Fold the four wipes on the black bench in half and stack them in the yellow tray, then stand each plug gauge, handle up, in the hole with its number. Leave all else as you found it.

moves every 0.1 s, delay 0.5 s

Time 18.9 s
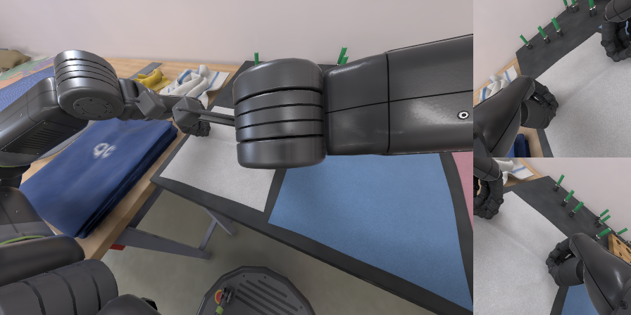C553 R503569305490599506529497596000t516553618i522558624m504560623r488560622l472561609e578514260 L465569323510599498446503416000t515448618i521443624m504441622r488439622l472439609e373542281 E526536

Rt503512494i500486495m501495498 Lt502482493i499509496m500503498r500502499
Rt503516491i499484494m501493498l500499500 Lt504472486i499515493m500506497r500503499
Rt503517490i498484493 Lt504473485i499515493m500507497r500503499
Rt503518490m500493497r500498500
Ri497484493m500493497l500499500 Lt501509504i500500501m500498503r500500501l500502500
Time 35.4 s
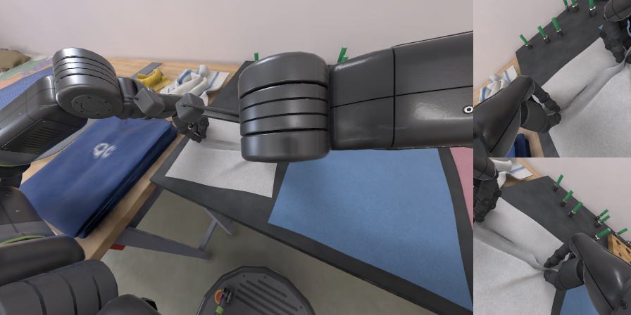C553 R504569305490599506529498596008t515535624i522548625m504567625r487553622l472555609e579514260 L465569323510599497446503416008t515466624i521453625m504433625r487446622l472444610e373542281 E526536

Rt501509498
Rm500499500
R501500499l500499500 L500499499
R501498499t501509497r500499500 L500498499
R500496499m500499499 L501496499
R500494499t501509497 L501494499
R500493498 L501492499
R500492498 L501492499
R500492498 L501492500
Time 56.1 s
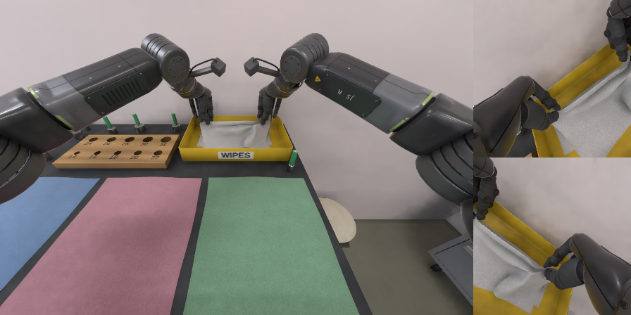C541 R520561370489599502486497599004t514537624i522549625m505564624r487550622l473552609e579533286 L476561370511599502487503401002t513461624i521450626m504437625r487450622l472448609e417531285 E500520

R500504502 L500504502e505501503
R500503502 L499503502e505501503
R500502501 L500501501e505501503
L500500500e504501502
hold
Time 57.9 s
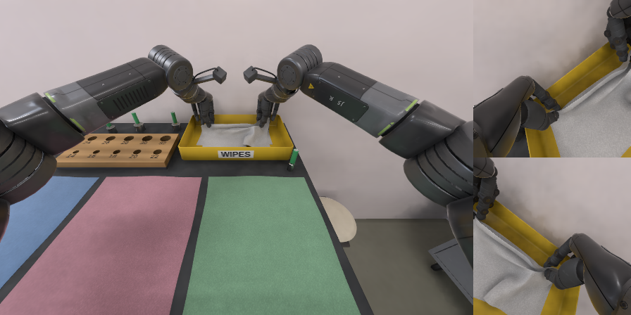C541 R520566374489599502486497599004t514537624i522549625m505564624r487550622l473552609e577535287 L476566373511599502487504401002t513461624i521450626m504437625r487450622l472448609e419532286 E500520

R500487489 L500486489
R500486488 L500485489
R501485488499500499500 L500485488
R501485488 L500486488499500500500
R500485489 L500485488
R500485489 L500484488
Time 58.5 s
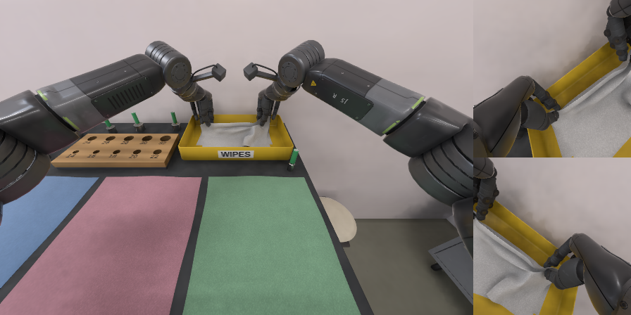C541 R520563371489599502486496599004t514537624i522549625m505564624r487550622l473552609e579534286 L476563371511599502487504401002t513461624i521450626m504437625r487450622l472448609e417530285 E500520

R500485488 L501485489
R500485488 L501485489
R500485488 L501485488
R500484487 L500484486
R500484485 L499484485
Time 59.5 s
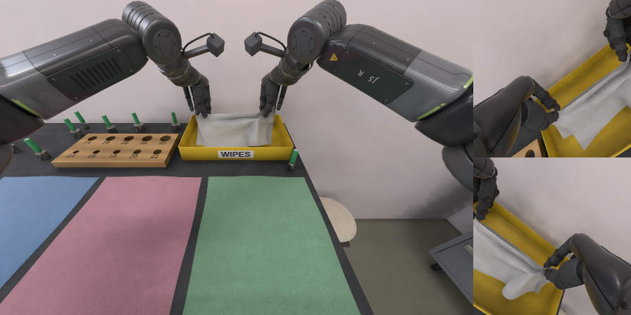C541 R520550361490599501487497599004t514537624i522549625m505564624r487550622l473552609e582527283 L476550361511599501487503401002t513461624i521450626m504437625r487450622l472448609e414524282 E500520

R500495485 L500495484
R501498485e508497495 L500498484
R501499485 L500499485
R500499484 L500499485
R500499486 L500500486
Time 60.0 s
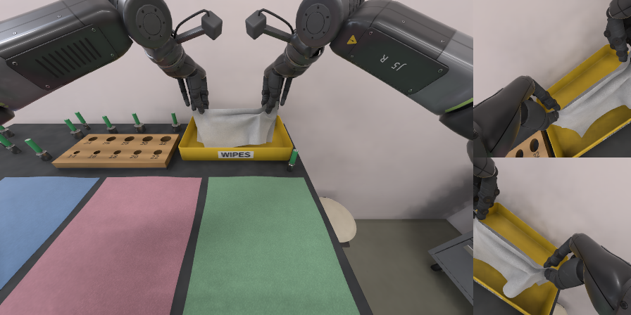C541 R520543354490599501486497599004t514537624i522549625m505564624r487550622l473552609e585524281 L476543354511599502487503401002t513461624i521450626m504437625r487450622l472448609e411520279 E500520

R500501490 L500502490
R500505495 L500505495
R500507499 L500507499
R500508500 L500508500
R500507502 L500507502
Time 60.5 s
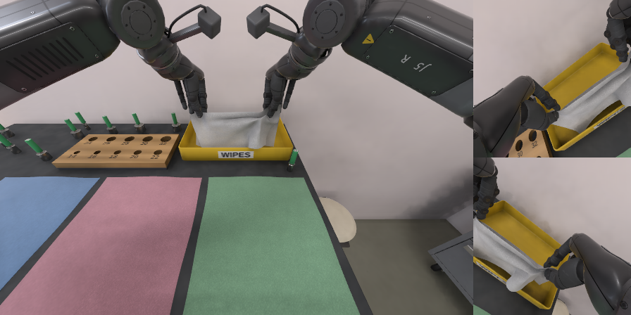C541 R520543347490599501486497599004t514537624i522549625m505564624r487550622l473552609e589522279 L476543347511599502487503401002t513461624i521450626m504437625r487450622l472448609e407520277 E500520

R500507505 L500506505
R500506507 L500506507
R500507508 L500507508
R500507508 L500507507
R500507507 L500506507
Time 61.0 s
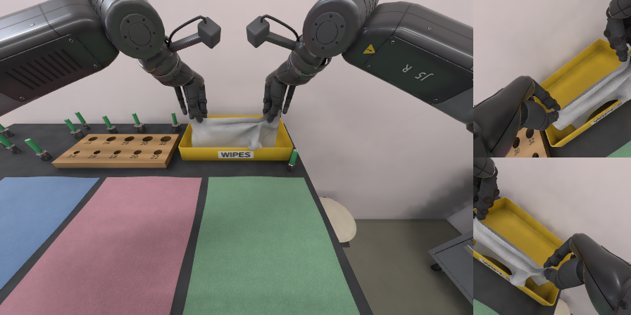C541 R520546346490599501486497599004t514537624i522549625m505564624r487550622l473552609e591524278 L476546346511599501487503401002t513461624i521450626m504437625r487450622l472448609e405521276 E500520

R500506507 L500506507
R500506507 L500506507
R500507508 L500507508e505503504
R500507507 L500507508e506501504
R500507507 L500507507
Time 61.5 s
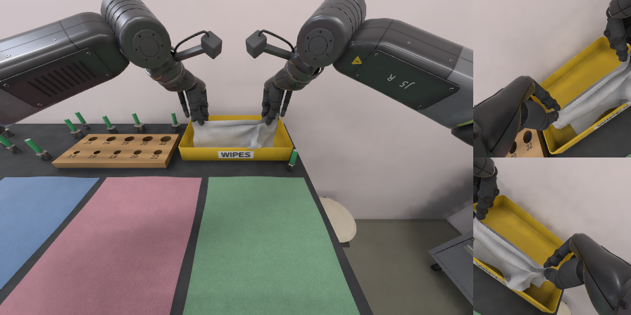C541 R520550350490599501486498599004t514537624i522549625m505564624r487550622l473552609e590526280 L476550350511599501487503401002t513461624i521450626m504437625r487450622l472448609e406524278 E500520

R500506506 L500506506
R500507506 L500507506
R500508507 L500508507
R501508507 L500508507
R500507507 L500508507
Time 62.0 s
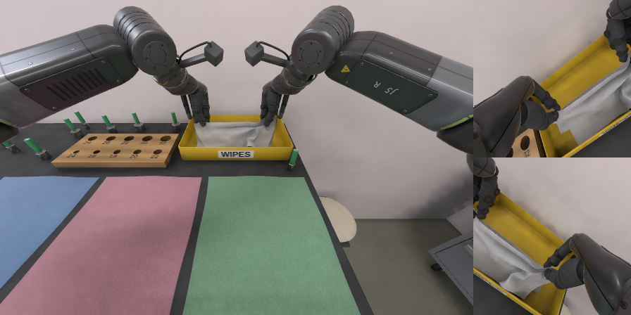C541 R520554354490599501486498599004t514537624i522549625m505564624r487550622l473552609e588528281 L476554354511599501487503401002t513460624i521450626m504437625r487450622l472448609e408524279 E500520

R500507506 L500507506
R500508506 L500507506
R500508506 L499507506
R500507507 L500508506
R500507506 L500508505
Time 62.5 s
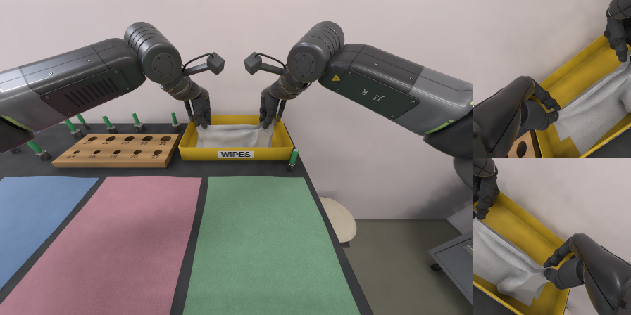C541 R520558358490599501486497599004t514537624i522549625m505564624r487550622l473552609e587530282 L476558358511599501487503401002t513460624i521450626m504437625r487450622l472448609e409527281 E500520

R501507504 L500507504
R500507503 L500506504
R500506503 L500506503
R500507503 L500507503
R500507503 L500507503
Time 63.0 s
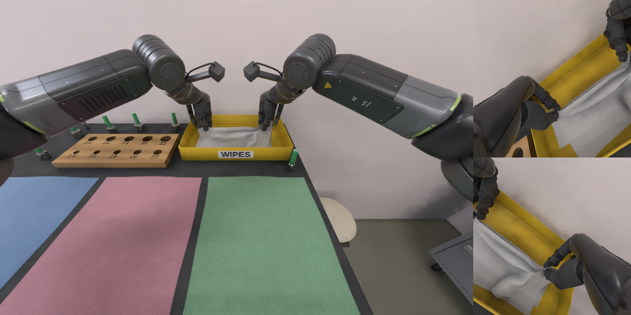C541 R520562361490599501486498599004t514537624i522549625m505564624r487550622l473552609e586532283 L476562361511599501487503401002t513460624i521450626m504437625r487450622l472448609e410529282 E500520

R500507503 L500507503
R500506503 L500506503
R500505502 L500505503
R500503501 L500504502
R500501500
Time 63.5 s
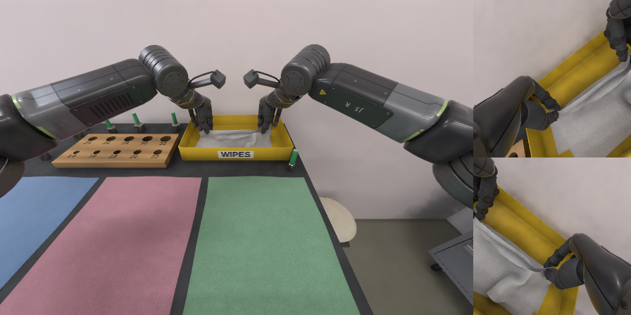C541 R520566363490599501486497599004t514537624i522549625m505564624r487550622l473552609e585534284 L476566363511599501487503401002t513460624i521450626m504437625r487450622l472448609e411531283 E500520

hold
R500499499
hold
hold
hold
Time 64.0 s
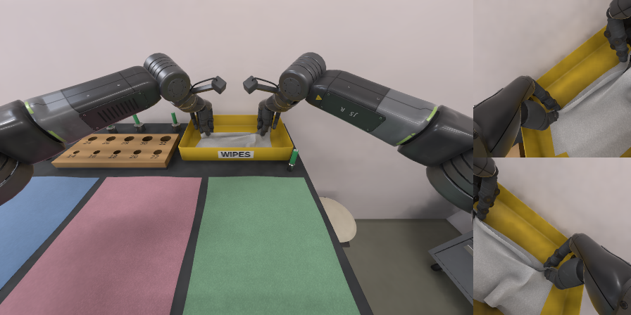C541 R520569365490599501486498599004t514537624i522549625m505564624r487550622l473552609e585536285 L476569365511599501487503401002t512460624i521450626m504437625r487450622l472448609e412533284 E500520

Rt502504499i499498499m499502501r500504500l499503501 Lt503497499i499504499m500499500r500496500l500496501
Rt501494500i500511502m499506501r500511501l498513501 Lt503508500i500490501m500494500r500489500l499487502
Rt501484500i500520501m500510501r500522501l499521500 Lt503518501i500481501m500489501r500479500l500479501
Rt501482500i499522500m500509500r501516500l501520499 Lt502520500i500477500m500490500r501484500l500484500
R500498500t500487500r501508499 Lt500514500i500483498m500494500l501492499
Ri499508499m500502500r500507499l501506499 Lt500506500r500493500l501493499
hold
Rl500501500
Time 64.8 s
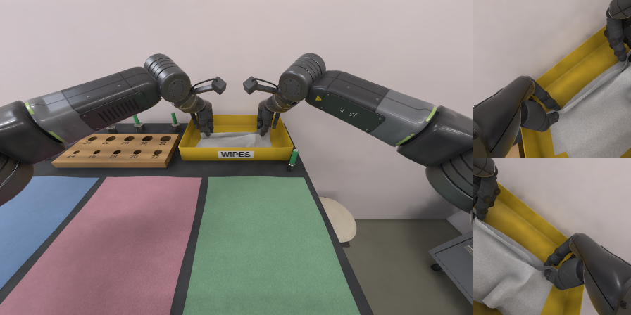C541 R520569365490599501486497599011t515535624i522555626m504568625r487558622l471560610e585536285 L476569365511599501487503401009t514464624i521447626m504433625r487442622l471439611e412533284 E500520

hold
hold
R500499499 L500499500
hold
R500499500 L500499501
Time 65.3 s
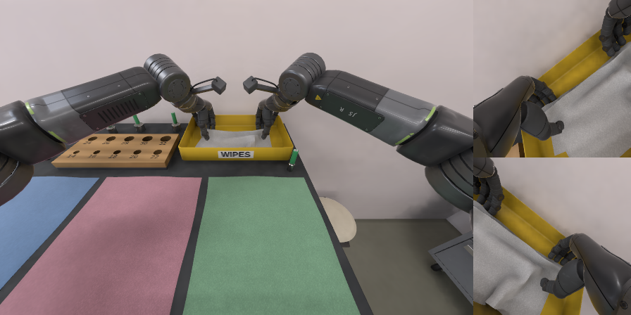C541 R520569365490599501486497599041t515519624i521574625m504575625r488575622l472578609e584536285 L476569365511599501487503401041t515482624i521425626m504425625r487425622l472423609e412533284 E500520

hold
R500499501 L500499501
hold
R500499501 L500499501
hold
R500499500 L500498500
R500499500501500501500 L500498500501500501500
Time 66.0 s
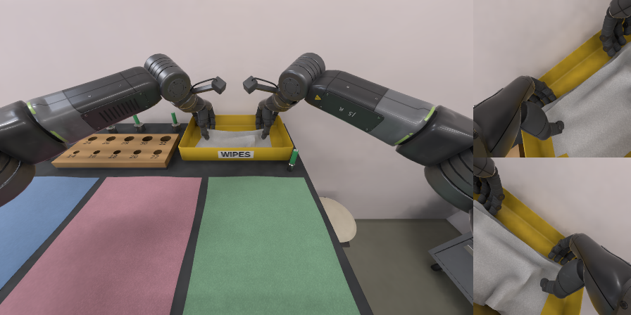C541 R520569365490599501486497599041t515518624i521575625m504575625r488576622l472578609e584536285 L476569365511599501487503401041t515482624i521425626m504425625r487425622l473422609e412533284 E500520

R500497500502500501500 L500497500502500501500
R500496499504500501500 L500496499504500500500
R500494498506500501500 L500495499505500499500
R500494498506500501500 L500495498506500499500
R500494498506500501500 L500495498506500499500e494499497
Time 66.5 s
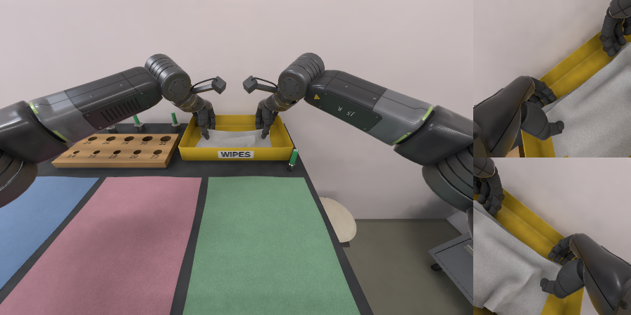C541 R520569366490599501486497599041t515518624i521575625m504575625r488576622l472578609e583536285 L476569366511599501487503401041t515482624i521425626m504425625r487425622l473422609e413533284 E500520

R501495499506500501500 L500495498506500499500e494498497
R501495499506500500500 L500494499506500499500
R500495499506500500500 L500495499506500499500
R500494499506500501500 L499494499506500499500
R500495498506500501500 L500495498506500499500
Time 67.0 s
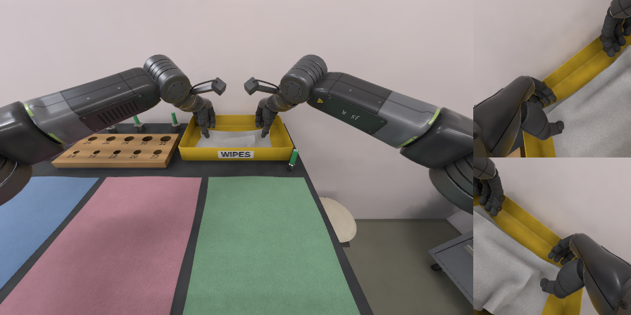C541 R520568366488599508486491599041t515518624i521575625m504575625r488576622l472578609e586536284 L476568367511599507487509401041t515482624i521425626m504425625r487425622l473422609e411533283 E500520

R500496498505500501500 L500495498505500499500
R500496499504500501500 L500496499504500500500
hold
R501498499501500500500 L500498499501500500500
hold
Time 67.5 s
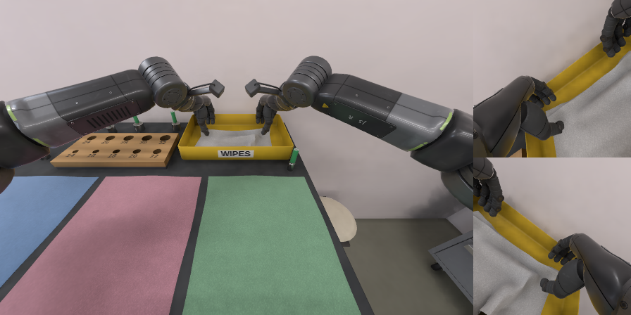C541 R520565367487597518487480597041t515518624i521575625m504575625r488576622l472578609e590536282 L476565366513597518487520403041t515482624i521425626m504425625r487425622l473422609e407532281 E500520

hold
hold
R499499497499500500500 L501499497499500500500
R499500494497500500500 L502500494497500500500
R498500491495500499500 L504500491495500500500
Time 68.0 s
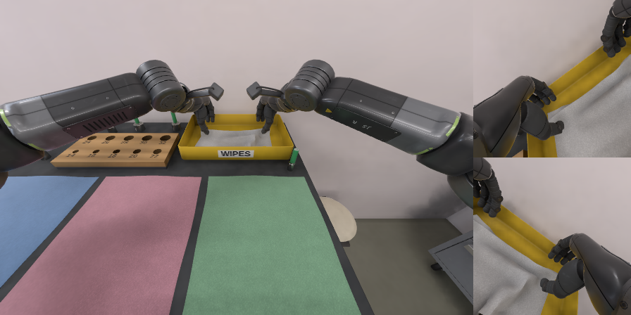C541 R520564367486596523487475596041t515518624i521575625m504575625r488576622l472578609e591537282 L476564367513596523487524404041t515482624i521425626m504425625r487425622l473422609e406532280 E500520

R497500488494500499500 L504501488494500501500
R497500487493500499500 L504501487494500501500
R497501487493500499500 L504501487493500501500
R497501488493500499500 L505501488493500501500
R497501488493500499500e495495501 L505501488492500501500
R497501487492500499500 L504501487493500501500
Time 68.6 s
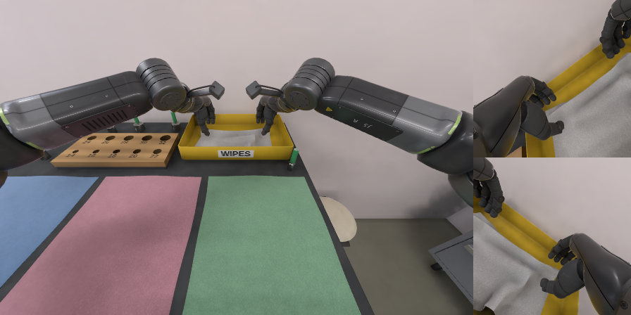C541 R520564364487597519487480597041t515518624i521575625m504575625r488576622l472578609e591536282 L477564364513597518487520403041t515482624i521425626m504425625r487425622l473422609e406532281 E500520

R497501488493500498500 L504500488493500501500
R498503491495500499500 L502503491
R500505496 L502505496
R501507499 L500507499
R500507500 L500506500
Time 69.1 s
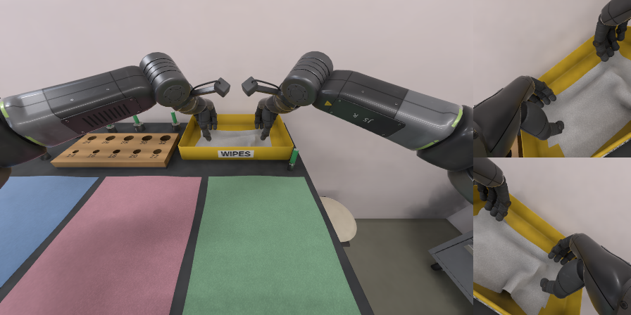C541 R518566358488599506487493599041t515518624i521575625m504575625r488576622l472578609e589534282 L479566358511599506487507401041t515482624i521425626m504425625r487425622l473422609e408531281 E500520

R500506499 L499506499
R500505499 L499506499
R500504499 L500505499e501502501
R500503499 L501503499e502500501
R500502499
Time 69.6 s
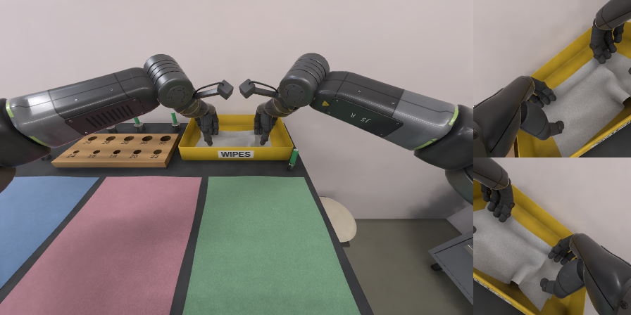C541 R518569356489599501487497599041t515518624i521575625m504575625r488576622l472578609e589535283 L480569356511599502487503401041t515482624i521425626m504425625r487425622l473422609e409531282 E500520

R500502498 L500500498
R500502499 L500501499
R500501499 L500502499
R500500499 L500501499
R500500499
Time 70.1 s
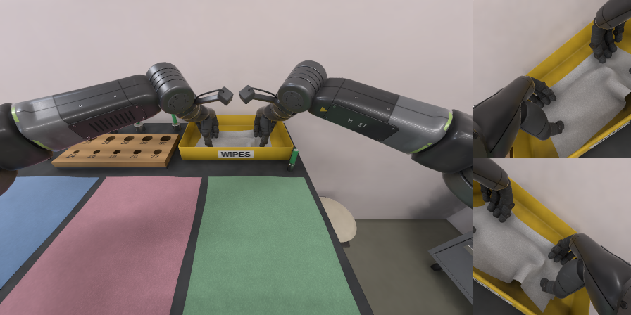C541 R518571356489599501487497599041t515518624i521575625m504575625r488576622l472578609e589536283 L480571356511599502487503401041t515482624i521425626m504425625r487425622l473422609e408532282 E500520

hold
Rt500500501
L500501499
hold
hold
R500500500 L499501501500501500500
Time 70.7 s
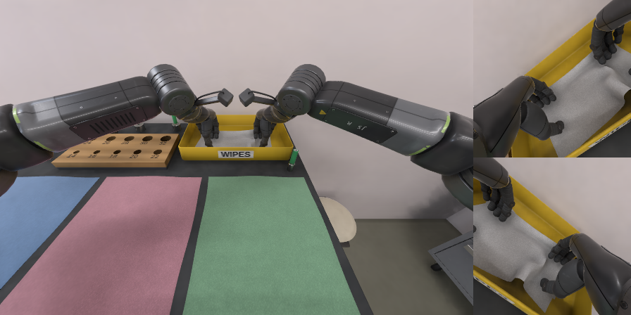C541 R518572356489599501487497599041t515518624i521575625m504575625r488576622l472578609e589536283 L480572356511599502487503401041t515482624i521425626m504425625r487425622l473422609e408532282 E500520

L499501502
R500500501 L499501503500501500500
R501500501 L499501503500501500500
R501500502 L498501503500502500500t499499500
L498501503
R501500501t499501499 L498501503501502500500
R501500501 L498500503
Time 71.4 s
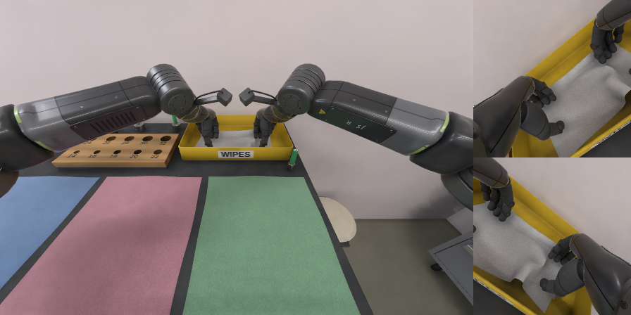C541 R518572356489599501487497599042t515518625i521575625m504575625r488576622l472578609e589536283 L480572357511599502486503401042t516482624i521425626m504425625r487425622l473422609e408533282 E500520

R501500502 L498501503t498499500
R501500502 L498501503500501500500
Rt498500500 L498501503500502500500t498499500
R501500501 L498501503500502500500
R501500501 L498500503
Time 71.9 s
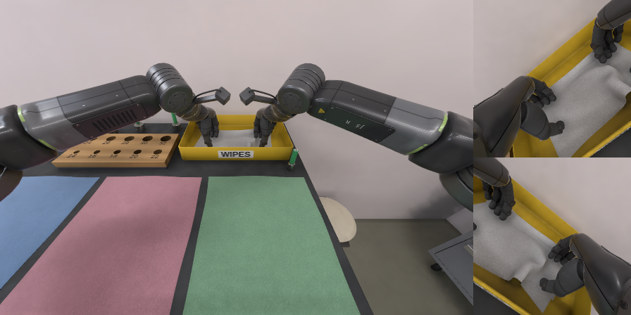C541 R518572357489599501487497599041t516519624i521575625m504575625r488576622l472578609e589536283 L479572358511599501483503401042t516482624i521425626m504425625r487425622l473422609e409533283 E500520

R501500501 L497500504500501500500
R501500501 L497500504501502500500t498499500
R501500501 L498500503
Rt498500501
Lt498500500
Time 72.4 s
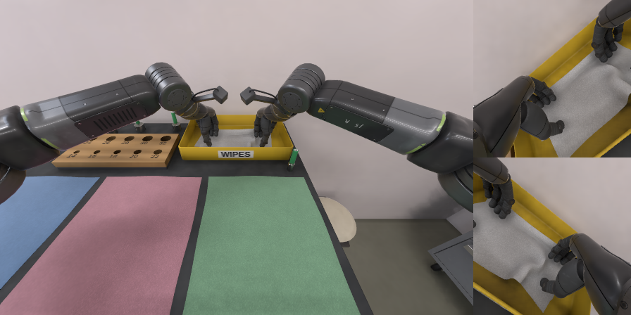C541 R519572358489599501487497599041t515519624i521575625m504575625r488576622l472578609e588537284 L479572360511599501481503402041t516481624i521425626m504425625r487425622l473422609e409534283 E500520

hold
hold
hold
R501500501 L499501501
R501500503 L499501503t497500500
R501501504t498500499 L498500504
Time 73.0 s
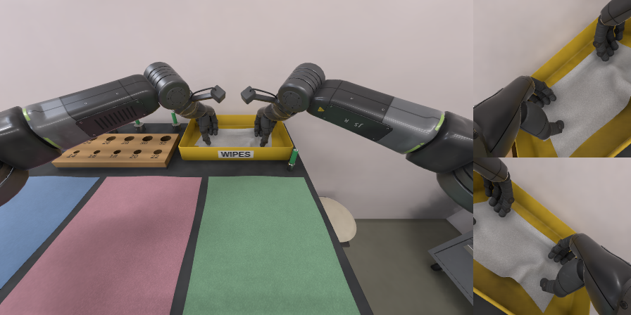C541 R519572359489599501487497599041t515519625i521575625m504575625r488576622l472578609e588537284 L478572362511599501479503402041t515481625i521425626m504425625r487425622l473422609e409534283 E500520

R501501504 L498501504t497500499
R501500504 L498501503
R501500504 L499500503
R501500504 L499500504t499500500
R501500504 L499500504
R502500504 L499500503
R501499503 L499499503500500500500
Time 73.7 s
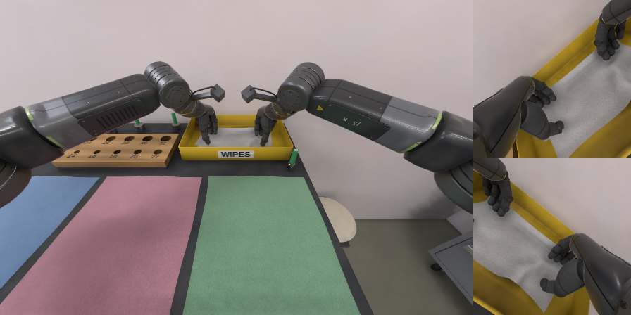C541 R519572361489599501487497599041t515518624i521575625m504575625r488576622l472578609e587537284 L477572363511599501479503402041t514481624i521425626m504425625r487425622l473422609e410535284 E500520

R501496502t499501500 L499497502t499500501
R500493500 L499493501
R501490499 L499490499t500500501
R500489498t501500500 L500489498t501500500
L500493498
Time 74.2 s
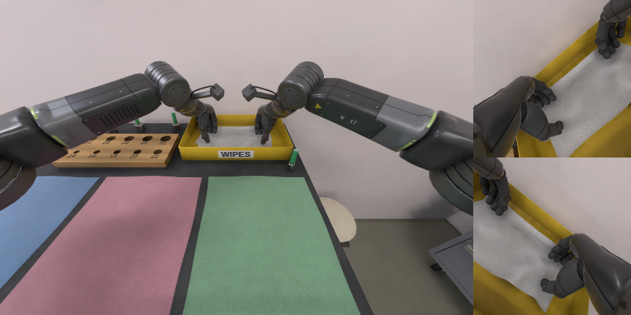C541 R520572363489599501487497599042t514518624i521575625m504575625r488576622l472578609e586537285 L477572365511599501479503402041t514482624i521425626m504425625r487425622l473422609e411535284 E500520

hold
hold
hold
hold
R500498497t501504500i500495500m500495500r500495500l500494500 L500498497t501498500i500501500r500503500l500503500
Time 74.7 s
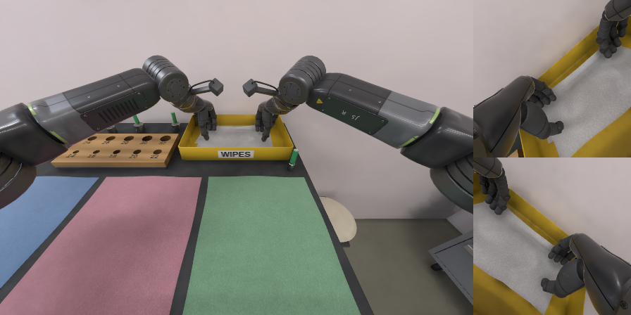C541 R520569363489599501487497599041t514519624i521575625m504575625r488576622l472578609e586536284 L477569365511599501479503402041t514482625i521425626m504425625r487425622l473422609e412534284 E500520

R500498495 L500498495500499500500t501493499i500504499m500501500
R500498493t500504500i500495500m500495500r500495500 L499499492t500497500i500503500m500502500l500501500e497496498
R501499491t500499500i501500500m500501500 L499499489500498500500t500497500m500501500l500501500e495496497
R501499490t500504500i500498500m500499500 L498499488500498500500t500494499i500503500m500502500
R501499489t500501500i500499500 L499499488500498500500t500501500i499500500
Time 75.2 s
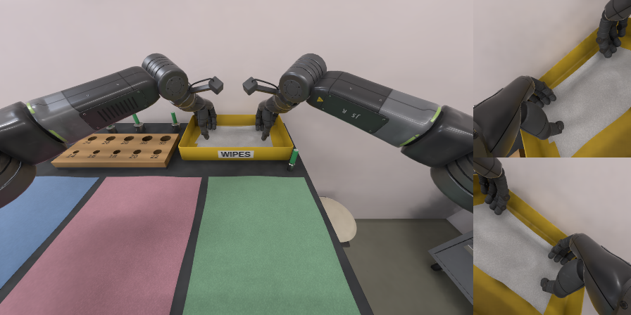C541 R520569363489599501487497599041t514519624i521574625m504575625r488576622l472578609e586535284 L477569365511599501479503402041t515482625i521425626m504425625r487425622l473422609e412534284 E500520

R500499489m500499500 L498499489500498500500i500499500
R500499490t500505499i500497499m500498500 L498500489500498500500
R500499490t500501500i500501500m500499500 L499499488500498500500
R500499490i500501500 L499499488500498500500
R500498491 L499499491500498500500
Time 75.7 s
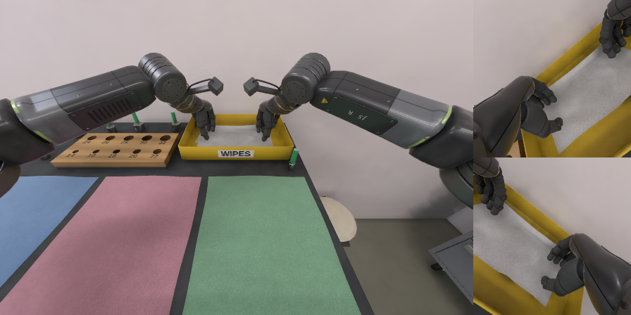C541 R520568360489599502487497599031t515524624i521569625m504570625r488570622l472572609e588535283 L476568361511599501482503402031t515474624i521430625m504427625r487428622l472425609e409532282 E500520

R500498493 L499500493499498500500
hold
hold
hold
R500501498502499500500 L499501499502500500500
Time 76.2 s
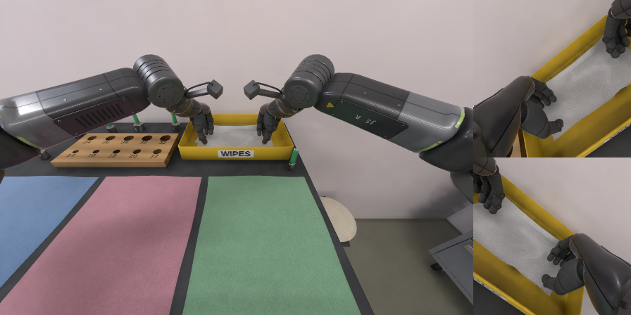C541 R520568355489599502487497599028t515525624i521569625m504568625r488570622l472572609e591535282 L475568356511599502486504401035t515478624i521428625m504428625r487428622l472425609e405531280 E500520

R500504498503499500500 L498503498503500500500
R501506498503500500500 L496505498503500500500
R500506499502500500500 L497504498503500500500
R500504499502500501500 L498504499
R500503499 L500502499
R501502499 L500502499
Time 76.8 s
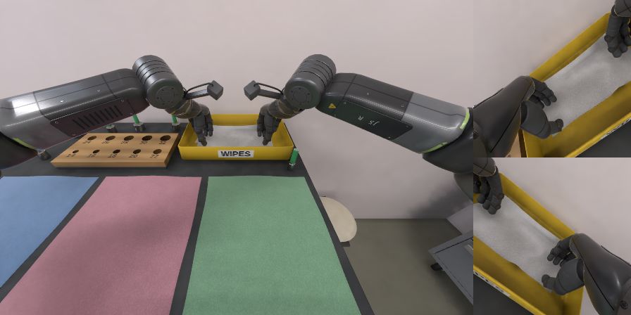C541 R520568354489599502486496599028t515525624i521569625m504568625r488570622l472572609e592535281 L475568355511599502487503401035t515478624i521428625m504428625r487428622l472425609e405531280 E500520

R500503499 L500501499
hold
R500501499
hold
Rt500501500i500498500m500498500r500497500l500497500 Lt500498500i500503500m500502500r500503500l500502500
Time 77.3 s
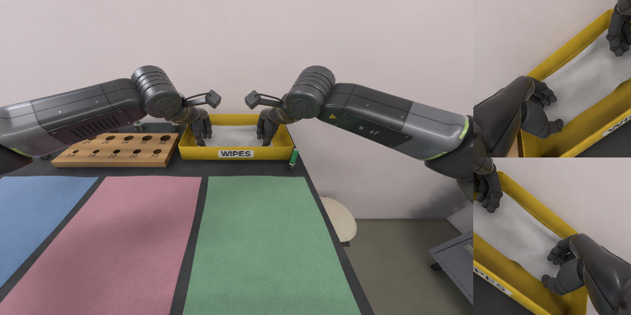C541 R520571354488599506486492599028t515525624i521569625m504568625r488570622l472572609e593537281 L474571355511599506487507401035t515478624i521428625m504428625r487428622l472425609e403533279 E500520

Rt500503500i500496500m500496500r500495500l500495500 Lt500495500i500505500m500505500r500506500l500504500
Ri500496500m500496500r500495500l500495500 Li500505500l500505500
Rt500503500i500496500m500495500r500495500l500495500 Lt500496500i500505500m500505500r500506500l500505500
Rt500503500i500496500m500496500r500495500l500495500 Lt500496500i500505500m500505500r500506500l500505500
Ri500496500m500495500r500495500l500495500 Li500505500m500505500r500506500l500505500
Rt499503500i500496500m500495500r500495500l501495500 Lt500496500i500505500m500505500r500506500l500506500
